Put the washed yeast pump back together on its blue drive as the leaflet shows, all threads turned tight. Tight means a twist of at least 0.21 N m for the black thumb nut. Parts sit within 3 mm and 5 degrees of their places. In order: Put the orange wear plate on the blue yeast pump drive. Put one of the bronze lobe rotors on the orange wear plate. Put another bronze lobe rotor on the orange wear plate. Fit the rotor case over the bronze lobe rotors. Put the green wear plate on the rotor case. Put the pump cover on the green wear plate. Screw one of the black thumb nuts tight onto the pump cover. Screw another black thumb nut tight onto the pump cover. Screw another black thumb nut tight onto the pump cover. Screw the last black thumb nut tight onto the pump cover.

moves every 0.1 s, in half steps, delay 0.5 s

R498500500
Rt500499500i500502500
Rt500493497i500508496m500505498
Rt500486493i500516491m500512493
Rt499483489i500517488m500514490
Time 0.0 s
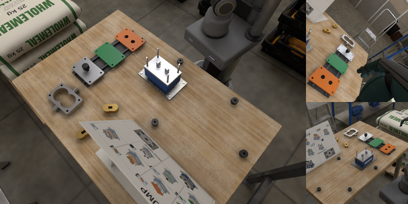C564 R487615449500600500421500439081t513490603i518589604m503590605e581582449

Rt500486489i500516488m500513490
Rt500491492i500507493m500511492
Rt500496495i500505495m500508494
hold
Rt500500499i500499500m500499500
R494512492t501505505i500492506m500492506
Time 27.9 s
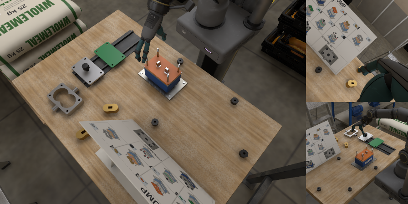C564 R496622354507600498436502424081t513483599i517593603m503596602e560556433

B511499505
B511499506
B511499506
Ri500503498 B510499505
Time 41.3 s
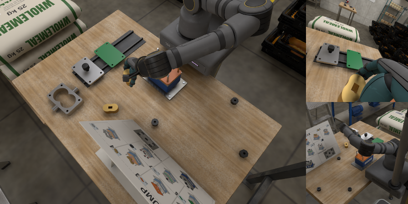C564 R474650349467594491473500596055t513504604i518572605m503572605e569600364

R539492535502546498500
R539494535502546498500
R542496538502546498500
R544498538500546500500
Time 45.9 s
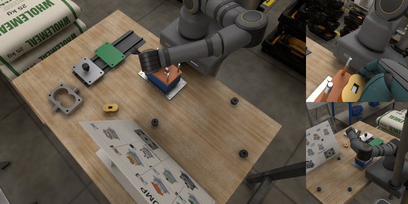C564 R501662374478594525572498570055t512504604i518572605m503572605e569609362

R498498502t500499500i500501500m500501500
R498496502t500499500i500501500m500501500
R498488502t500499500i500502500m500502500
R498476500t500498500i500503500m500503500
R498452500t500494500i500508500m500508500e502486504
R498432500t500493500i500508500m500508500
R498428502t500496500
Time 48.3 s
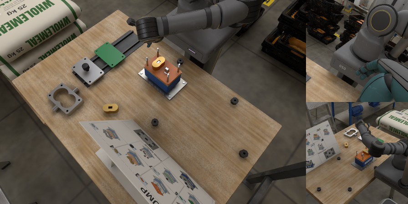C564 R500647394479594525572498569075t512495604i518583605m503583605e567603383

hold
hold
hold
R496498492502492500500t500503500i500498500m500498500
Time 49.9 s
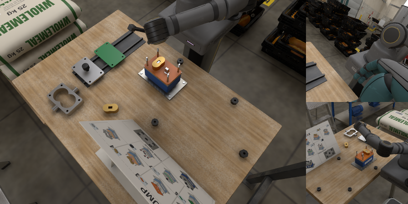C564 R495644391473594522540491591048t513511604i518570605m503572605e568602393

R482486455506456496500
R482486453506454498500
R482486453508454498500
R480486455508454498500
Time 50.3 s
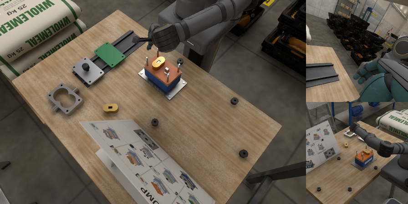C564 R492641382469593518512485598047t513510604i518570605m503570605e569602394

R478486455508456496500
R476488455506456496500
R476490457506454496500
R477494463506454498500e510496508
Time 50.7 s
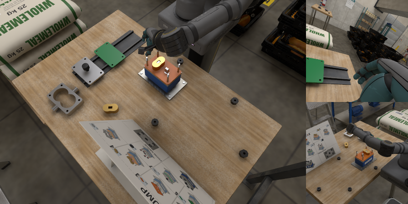C564 R489639373467594512484481597048t512509604i518570605m503570605e570601394

R479496471506454498500
R481496477506456498500
R483498483506456496500
R483498485506454496500
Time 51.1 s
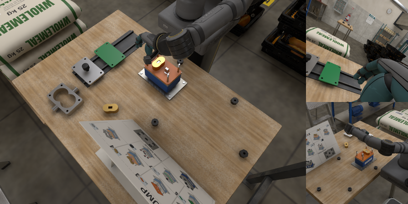C564 R486636364467594508457477587048t513509604i518570605m503570605e570599395

R483500485508454498500
R483500485508454498500
R483500485508456498500
R481500487506456496500
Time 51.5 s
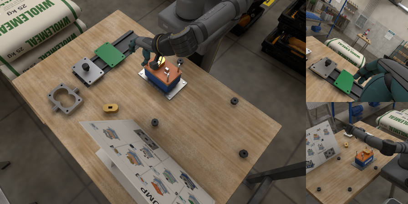C564 R482636358467594502433475570048t513509604i518570605m503570605e571598397

R480500489506456496500
R480500489506454496500
R479502487506454498500
R481504487506454498500
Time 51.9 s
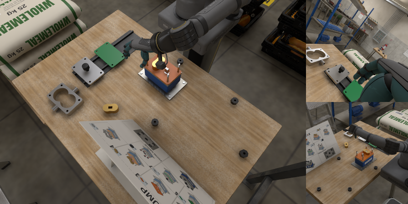C564 R480636355469595498416474547048t513509604i518570605m503570605e573593400

R481504487506456498500
R482502489508456496500
R480504489508456496500
R480506489508456496500
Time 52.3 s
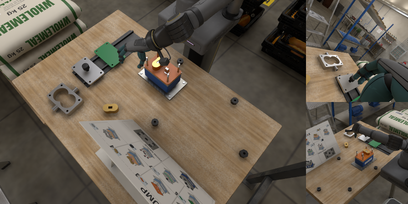C564 R476636353473596494405475520048t513509604i518570605m503570605e573587404

R479508487506454496500
R481508487506454496500
R480508489506456496500
R477512485506456496500
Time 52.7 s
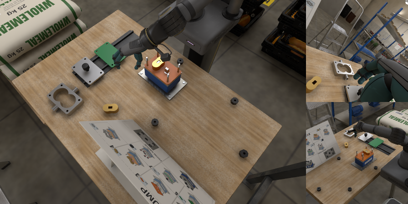C564 R474637350477597491403476491048t513509604i518570605m503570605e568579408

R473516481506456496500
R471520479506454496500
R469524477506454496500
R469526477506454496500
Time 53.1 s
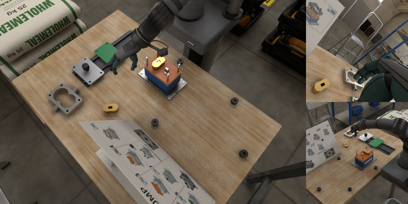C564 R470639347482598490409480463048t513509604i518570605m503570605e557570412

R469530477506454496500
R471532479506454496500
R473536479506456496500
R475536479506456494500
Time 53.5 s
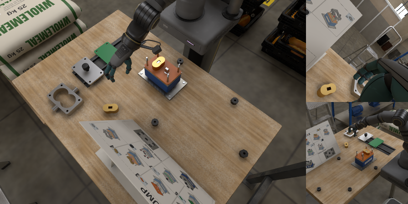C564 R466642344487599491423484438048t513509604i518570605m503570605e541564417

R475538477506454494500
R471542477506454494500
R469548475506454494500
R471550477506456494500
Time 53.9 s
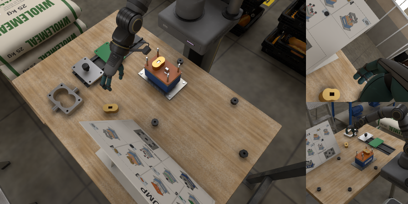C564 R461648340491599492444489418048t513509604i518570605m503570605e522565420

R475546479508456494500
R479540485506458496500
R486536489506462498500
R490538492504476498500
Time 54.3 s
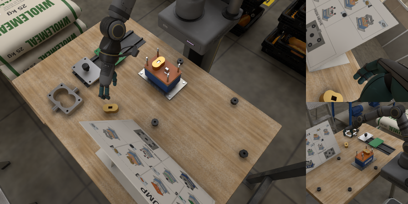C564 R456655336495600495469494405048t513509604i518570605m503570605e505572422

R494540496502488498500
R496530498
R498516500
hold
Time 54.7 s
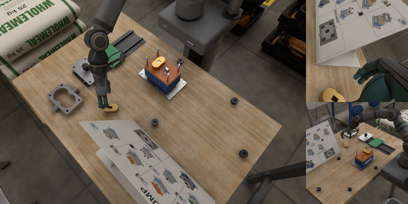C564 R452663332499600499496499400048t513509604i518570605m503570605e492585419

hold
hold
hold
hold
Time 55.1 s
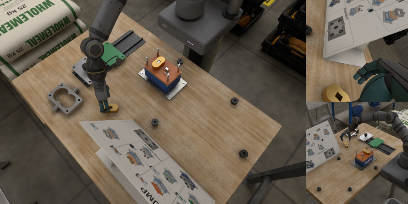C564 R451669331501600500504500400048t513509604i518570605m503570605e489593417

hold
R502498502
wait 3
R498516500
R498532502500500502500
R498546502
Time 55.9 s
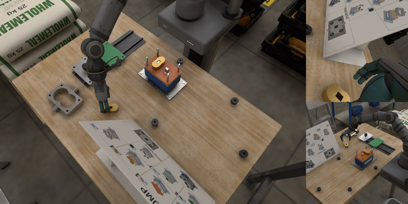C564 R451669331500600500504500400048t513509604i518570605m503570605e488593417

R498550502
R498546502
R500540500
R500526500
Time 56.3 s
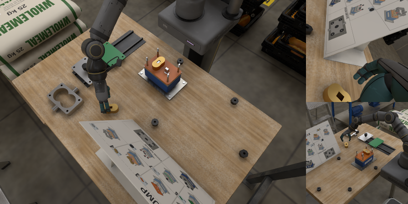C564 R451671331500600500504500400048t513509604i518570605m503570605e488593417

R500518500
hold
hold
hold
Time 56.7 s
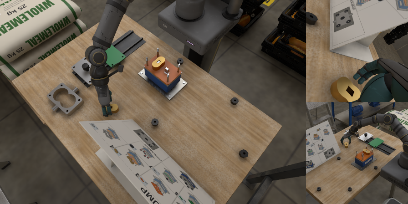C564 R451680332500600500504500400048t513509604i518570605m503570605e487597416

Rt500503500i500497500m500497500
Rt500505500i500495500m500495500
Rt500505500i500495500m500495500
Rt500505500i500495500m500495500
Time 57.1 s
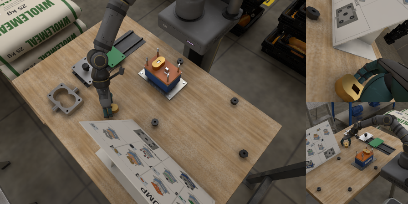C564 R451683331500600500504500400048t513509604i518570605m503570605e486600415

Rt500504500i500495500m500495500
Rt500504500i500495500m500495500
Rt500504500i500495500m500495500
Rt500504500i500495500m500495500
Rt500504500i500497500m500499500
R500500502t500504499i500497499m500498499
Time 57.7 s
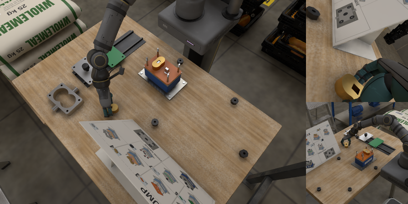C564 R451683331499600500504500400037t513514604i518564605m503564605e486600415

Rt501514497i499491498m500495498
Rt502522494i499486496m500492497
Rt502523493i499484495m500491497
Rt502524492i500484495m500490497
hold
Ri500484495
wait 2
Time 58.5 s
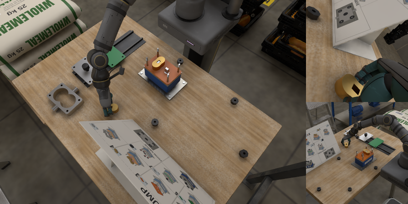C564 R451683331500600500504500400026t513520604i517558605m503559605e486600415

R500490500
R500480500
R498460500
R498444502
R498424502
R500410502
R500392502
R500382502
R500376500
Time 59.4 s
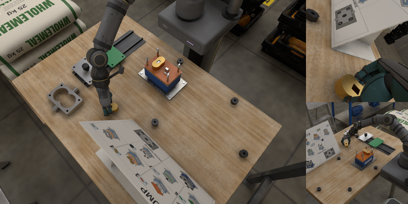C564 R451680331500600500504500400026t513520604i518558605m503559605e486598416

R500376500
R500376502
R500378502
R500390502
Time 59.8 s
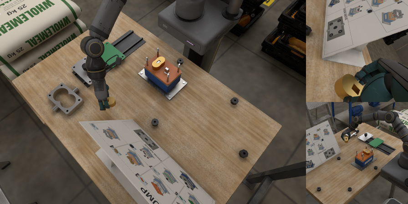C564 R451665332499600500504500400026t513520604i518558605m503559605e489590417

R500404500
R500424502
R500440502
R500462502
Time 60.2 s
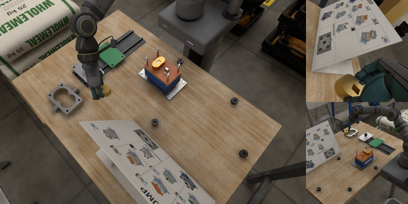C564 R451643332499600500504500400026t513520604i518558605m503559605e494583419

hold
hold
hold
hold
